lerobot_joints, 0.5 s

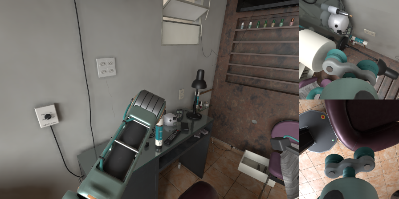R joints 144 6 68 95 62 -50 98, 452 8 386, 3 9 -100, 100 -7 3, 40. L joints 121 19 -36 66 -11 8 -73, 719 678 279, 74 49 -46, 38 26 89, 40. Torso joints 691. Camera 107 68 711, 60 71 -37, 76 -65 0
{"right_j1.pos": 143.7, "right_j2.pos": 5.7, "right_j3.pos": 68.3, "right_j4.pos": 95.0, "right_j5.pos": 61.8, "right_j6.pos": -50.0, "right_j7.pos": 98.5, "right_grip.pos": 100, "left_j1.pos": 121.0, "left_j2.pos": 19.2, "left_j3.pos": -36.3, "left_j4.pos": 65.7, "left_j5.pos": -11.1, "left_j6.pos": 8.4, "left_j7.pos": -72.7, "left_grip.pos": 100, "t1.pos": 691.1}

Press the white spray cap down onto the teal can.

{"right_j1.pos": 143.7, "right_j2.pos": 5.4, "right_j3.pos": 68.1, "right_j4.pos": 94.5, "right_j5.pos": 61.8, "right_j6.pos": -50.3, "right_j7.pos": 98.2, "right_grip.pos": 100, "left_j1.pos": 121.4, "left_j2.pos": 19.2, "left_j3.pos": -36.6, "left_j4.pos": 65.5, "left_j5.pos": -11.4, "left_j6.pos": 7.5, "left_j7.pos": -72.7, "left_grip.pos": 100, "t1.pos": 690.3}
